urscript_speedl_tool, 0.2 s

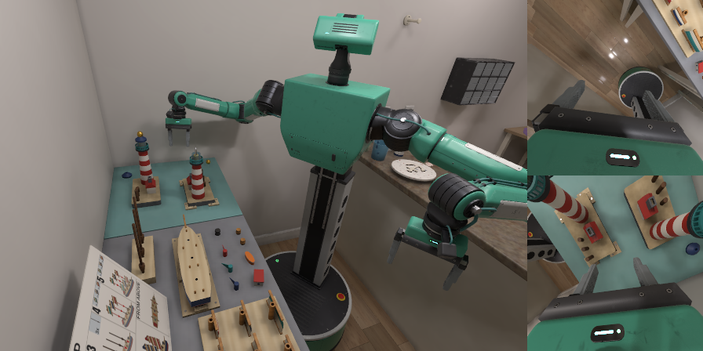R -361 570 1234, 1 97 -24, -100 0 -4, 67. L 393 491 453, 0 100 0, -82 0 57, 110. Base. Camera 782, 4 50 86, 100 -7 0

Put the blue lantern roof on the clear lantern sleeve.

speedl(in_tool([-0.159, 0.199, 0.095, -0.21, 0.04, 0.82]), a=5) # right
rq_move(99) # right
speedl(in_tool([0.000, 0.000, 0.000, 0.00, 0.00, 0.00]), a=5) # left
rq_move(0) # left
set_base([0.000, 0.000, 0.00])
